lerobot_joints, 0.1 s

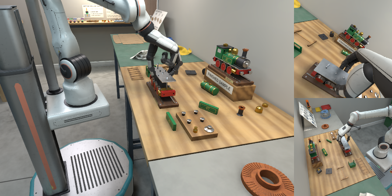R joints 52 -19 126 16 57 -69, 394 -260 960, 0 1 -100, 98 -22 -1, 54, tips 21 28 177, 33 103 178, 9 103 178, -14 60 79, -31 59 72. Torso joints 362. Base. Camera -11 -928 1260, 39 78 -48, 90 -44 1
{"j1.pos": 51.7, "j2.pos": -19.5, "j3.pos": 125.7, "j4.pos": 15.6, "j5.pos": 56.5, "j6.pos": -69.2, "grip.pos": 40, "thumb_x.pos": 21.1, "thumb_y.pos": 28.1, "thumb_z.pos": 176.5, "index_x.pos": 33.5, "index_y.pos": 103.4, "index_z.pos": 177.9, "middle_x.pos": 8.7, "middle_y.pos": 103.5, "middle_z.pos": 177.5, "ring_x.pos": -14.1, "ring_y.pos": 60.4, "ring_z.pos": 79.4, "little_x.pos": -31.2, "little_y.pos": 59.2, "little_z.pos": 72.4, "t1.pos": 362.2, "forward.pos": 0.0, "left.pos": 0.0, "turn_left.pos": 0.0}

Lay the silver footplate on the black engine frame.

{"j1.pos": 51.7, "j2.pos": -18.8, "j3.pos": 127.9, "j4.pos": 18.0, "j5.pos": 53.3, "j6.pos": -70.3, "grip.pos": 29, "thumb_x.pos": 23.7, "thumb_y.pos": 56.0, "thumb_z.pos": 170.5, "index_x.pos": 32.7, "index_y.pos": 88.8, "index_z.pos": 175.0, "middle_x.pos": 8.2, "middle_y.pos": 89.9, "middle_z.pos": 173.7, "ring_x.pos": -14.2, "ring_y.pos": 60.3, "ring_z.pos": 79.6, "little_x.pos": -30.2, "little_y.pos": 58.6, "little_z.pos": 73.0, "t1.pos": 362.2, "forward.pos": 0.0, "left.pos": 0.0, "turn_left.pos": 0.0}
